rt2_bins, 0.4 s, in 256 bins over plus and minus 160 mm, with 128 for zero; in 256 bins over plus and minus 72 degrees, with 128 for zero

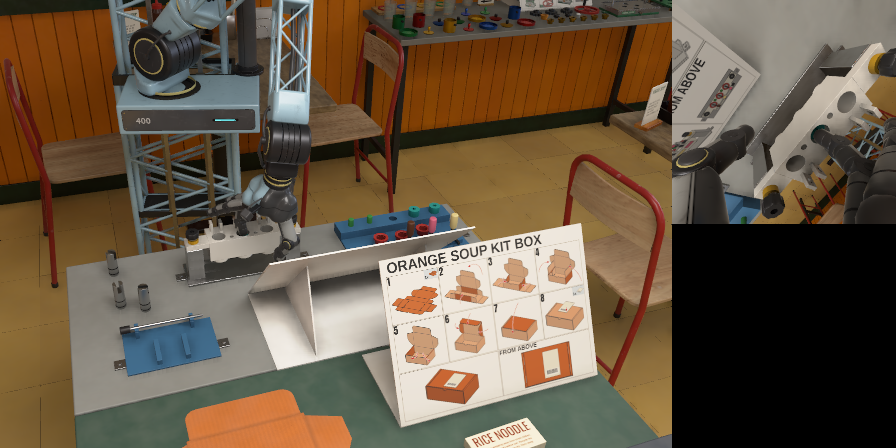R 533 233 895, -18 -20 -96, -62 -74 27, 81, tips 0 -52 176, 30 124 157, 0 52 178, -30 125 157. Base. Camera 1815 248 1786, -83 10 -55, 9 100 3

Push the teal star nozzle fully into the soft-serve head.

0 125 129 128 128 128 128 121 128 128 128 128 128 128 128 128 128 128 128 128 128 128 128
